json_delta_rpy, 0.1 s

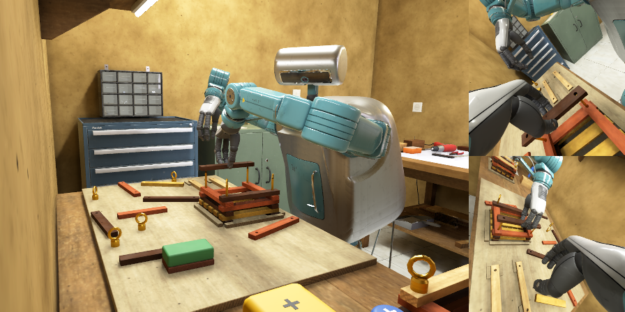R 447 -159 198, 0 0 -100, 69 73 0, 35, tips 15 22 124, 21 72 125, 4 72 125. L 452 34 141, 0 -1 -100, -12 99 -1, 17, tips 15 -31 124, 21 -63 125, 4 -64 125. Base. Camera 788 960 338, -35 -92 -18, -93 36 1

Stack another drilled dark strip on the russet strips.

{"left": {"position": {"x": 0.0, "y": 0.0, "z": -3.5}, "grip": 0.03}}
